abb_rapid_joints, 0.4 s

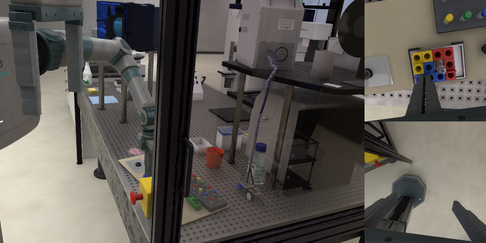R joints 126 50 -81 131 -48 101 -93, 358 -219 1446, 0 0 -100, 0 -100 0, 128. L joints 70 80 -116 116 61 -52 90, 361 491 915, 1 0 -100, 67 -74 0, 3. Torso joints 928. Base. Camera 623 -692 1597, -11 93 -34, 99 14 7
T_ROB_R: MoveAbsJ [125.6,49.6,-81.1,130.7,-48.3,100.5,-93.0], vmax, fine, tool0;
T_ROB_R: g_MoveTo 128.0;
T_ROB_L: MoveAbsJ [69.9,80.1,-116.1,116.4,61.2,-51.8,89.7], vmax, fine, tool0;
T_ROB_L: g_MoveTo 3.0;
Set_torso [927.5];
Set_base [0.0,0.0,0.0];

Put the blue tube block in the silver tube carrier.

T_ROB_L: MoveAbsJ [71.3,81.6,-115.3,118.1,62.4,-53.9,88.7], vmax, fine, tool0;
T_ROB_L: g_MoveTo 18.0;
Set_base [-0.2,0.0,0.0];
